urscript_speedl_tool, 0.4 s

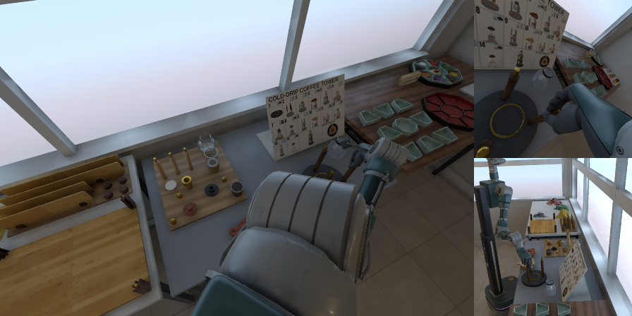R 438 643 450, 0 100 -1, 42 1 91, 3, tips 26 41 122, 23 58 125, 5 61 125, -10 43 56, -22 42 51. Base. Head -61 53. Camera 804, 0 80 60, 100 0 0

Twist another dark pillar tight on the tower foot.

speedl(in_tool([0.002, 0.007, 0.000, -0.01, 0.00, -0.01]), a=5)
rq_move(255)
set_thumb([-0.017, 0.010, -0.003])
set_index([0.000, -0.010, -0.003])
set_middle([0.000, -0.009, -0.003])
set_ring([0.000, 0.000, 0.000])
set_little([0.000, 0.000, 0.000])
set_base([0.000, 0.000, 0.000])
set_head([0.00, 0.00])
